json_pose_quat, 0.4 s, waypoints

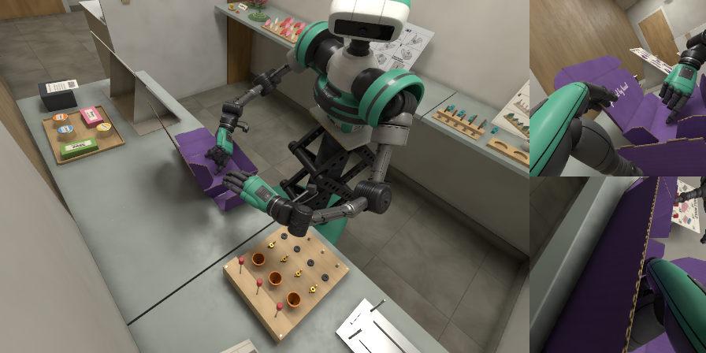R 559 -43 835, 71 3 -70, -2 100 2, 60, tips 15 -5 124, 15 98 125, 6 43 74, -10 40 66, -22 39 59. L 541 202 951, 17 -66 -73, -41 63 -66, 96, tips 15 10 123, 21 -104 125, 4 -105 125, -13 -105 122, -28 -103 103. Base. Camera 779 671 1574, -37 -57 -73, -89 45 11
{"right": {"position": [0.559, -0.043, 0.835], "rotation": [0.387, -0.004, 0.922, 0.013], "gripper": 0.060, "thumb": [0.015, -0.005, 0.124], "index": [0.015, 0.098, 0.125], "middle": [0.006, 0.043, 0.074], "ring": [-0.010, 0.040, 0.066], "little": [-0.022, 0.039, 0.059]}, "left": {"position": [0.541, 0.202, 0.951], "rotation": [0.000, 0.227, -0.901, 0.369], "gripper": 0.096, "thumb": [0.015, 0.010, 0.123], "index": [0.021, -0.104, 0.125], "middle": [0.004, -0.105, 0.125], "ring": [-0.013, -0.105, 0.122], "little": [-0.028, -0.103, 0.103]}, "base": [0.000, 0.000, 0.000]}

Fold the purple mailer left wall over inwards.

{"right": {"position": [0.557, -0.044, 0.824], "rotation": [0.377, 0.003, 0.926, 0.025], "gripper": 0.045, "thumb": [0.037, 0.000, 0.124], "ring": [-0.010, 0.040, 0.065], "little": [-0.021, 0.039, 0.059]}, "left": {"position": [0.533, 0.178, 0.890], "rotation": [-0.065, 0.168, -0.916, 0.359], "thumb": [0.015, 0.011, 0.124], "little": [-0.028, -0.104, 0.103]}}
